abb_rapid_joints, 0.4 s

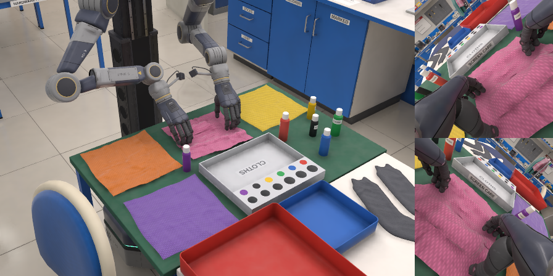R joints 59 44 -139 115 -11 -73 89, 320 -71 15, 1 5 -100, 100 9 2, 76, tips 15 0 124, 21 90 125, 4 92 125, -13 91 122, -28 91 108. L joints -7 -26 -9 117 -5 -52 6, 332 106 15, 1 -5 -100, -98 18 -2, 75, tips 15 -1 125, 21 -90 125, 4 -92 125, -12 -91 122, -27 -89 109. Torso joints 635. Base. Camera 1476 -794 958, -66 48 -57, 58 81 0
T_ROB_R: MoveAbsJ [58.9,44.2,-138.7,115.5,-10.7,-73.2,88.6], vmax, fine, tool0;
T_ROB_R: g_MoveTo 76.2;
T_ROB_R: Set_thumb [15.3,-0.1,124.4];
T_ROB_R: Set_index [21.0,90.0,125.3];
T_ROB_R: Set_middle [4.0,92.2,125.1];
T_ROB_R: Set_ring [-13.0,90.5,121.7];
T_ROB_R: Set_little [-27.5,91.3,108.5];
T_ROB_L: MoveAbsJ [-7.5,-26.5,-9.1,116.8,-5.1,-52.3,6.3], vmax, fine, tool0;
T_ROB_L: g_MoveTo 75.3;
T_ROB_L: Set_thumb [14.9,-0.5,124.6];
T_ROB_L: Set_index [21.3,-90.0,125.4];
T_ROB_L: Set_middle [3.9,-91.8,125.4];
T_ROB_L: Set_ring [-12.3,-91.0,121.7];
T_ROB_L: Set_little [-27.0,-89.1,109.2];
Set_torso [635.4];
Set_base [0.0,0.0,0.0];

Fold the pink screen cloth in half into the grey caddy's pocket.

T_ROB_R: MoveAbsJ [59.1,44.1,-139.7,115.4,-11.4,-73.2,89.2], vmax, fine, tool0;
T_ROB_R: g_MoveTo 94.9;
T_ROB_R: Set_thumb [15.2,-10.7,123.1];
T_ROB_R: Set_index [21.0,97.3,125.3];
T_ROB_R: Set_middle [3.9,99.4,125.3];
T_ROB_R: Set_ring [-12.1,98.3,121.8];
T_ROB_R: Set_little [-27.6,98.0,105.6];
T_ROB_L: MoveAbsJ [-7.5,-27.0,-9.2,116.4,-5.3,-51.5,6.4], vmax, fine, tool0;
T_ROB_L: g_MoveTo 96.0;
T_ROB_L: Set_thumb [14.9,14.3,122.3];
T_ROB_L: Set_index [21.3,-97.9,125.4];
T_ROB_L: Set_middle [3.9,-105.0,124.7];
T_ROB_L: Set_ring [-12.4,-99.9,121.6];
T_ROB_L: Set_little [-27.9,-98.0,105.6];
Set_base [-0.3,0.0,0.0];
